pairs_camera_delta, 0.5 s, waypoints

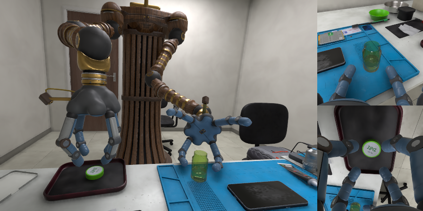R -171 128 394, -4 100 9, 51 -6 86, 64, tips 0 -42 179, 42 0 179, 0 42 179, -42 0 178. L 125 130 424, -27 33 -91, -67 -74 -7, 181, tips 0 141 158, 139 0 161, 0 -60 182, -64 0 182. Camera 271, 6 -98 -18

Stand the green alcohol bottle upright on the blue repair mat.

R: position x=-10 y=-86 z=+43 rotation rx=+0.2 ry=+0.0 rz=+0.0 grip=+1 thumb thumb_x=+0 thumb_y=+0 thumb_z=+0 index index_x=+0 index_y=+0 index_z=+0 middle middle_x=+0 middle_y=+0 middle_z=+0 ring ring_x=+0 ring_y=+0 ring_z=+0 | L: position x=+25 y=-45 z=+82 rotation rx=-0.2 ry=+0.1 rz=+0.0 grip=-1 thumb thumb_x=+0 thumb_y=+0 thumb_z=+0 index index_x=+1 index_y=+0 index_z=-1 middle middle_x=+0 middle_y=+2 middle_z=-3 ring ring_x=+7 ring_y=+0 ring_z=-3
